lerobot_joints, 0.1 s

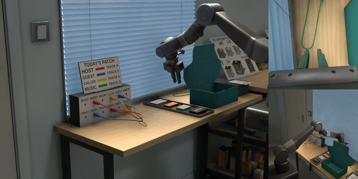R joints 0 71 43 -22 66 95, 774 -142 97, 2 -34 -94, -100 -7 0, 22. Torso joints 438. Base. Camera -649 1479 552, 72 -65 -23, -67 -74 -1
{"j1.pos": 0.5, "j2.pos": 71.5, "j3.pos": 43.1, "j4.pos": -21.9, "j5.pos": 65.6, "j6.pos": 94.9, "grip.pos": 20, "t1.pos": 437.9, "forward.pos": 0.0, "left.pos": 0.0, "turn_left.pos": 0.0}

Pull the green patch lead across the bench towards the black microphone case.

{"j1.pos": 2.0, "j2.pos": 76.4, "j3.pos": 37.4, "j4.pos": -20.0, "j5.pos": 68.5, "j6.pos": 101.2, "grip.pos": 20, "t1.pos": 437.8, "forward.pos": -0.1, "left.pos": -0.1, "turn_left.pos": 0.0}
